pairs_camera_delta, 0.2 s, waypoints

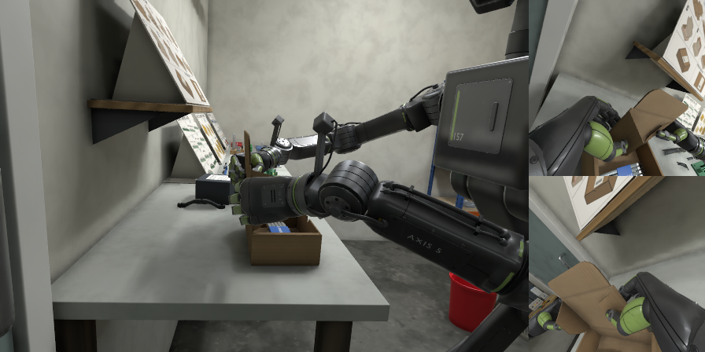R -44 3 777, 7 48 -87, -99 -5 -11, 2, tips 20 33 123, 21 51 125, 6 50 125, -12 48 122, -27 48 108. L -12 33 625, -10 12 99, 99 -4 10, 30, tips 15 -25 124, 21 -70 125, 4 -69 125, -12 -70 122, -28 -71 109. Base. Camera 1144, 5 -98 -19

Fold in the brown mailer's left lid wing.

R: position x=+2 y=+13 z=+1 rotation rx=+0.8 ry=+0.0 rz=-0.8 grip=-2 thumb thumb_x=+0 thumb_y=+34 thumb_z=-17 index index_x=-3 index_y=-19 index_z=-10 middle middle_x=-1 middle_y=-9 middle_z=-5 ring ring_x=+1 ring_y=-5 ring_z=-2 little little_x=-1 little_y=+0 little_z=+0 | L: position x=-10 y=-4 z=+17 rotation rx=+0.1 ry=-0.1 rz=+0.0 grip=-7 thumb thumb_x=+0 thumb_y=-4 thumb_z=+0 index index_x=+0 index_y=+4 index_z=+0 middle middle_x=+0 middle_y=+5 middle_z=+0 ring ring_x=+0 ring_y=+5 ring_z=+0 little little_x=+0 little_y=+5 little_z=+0 | base forward=+0 left=+0 turn_left=+0.0
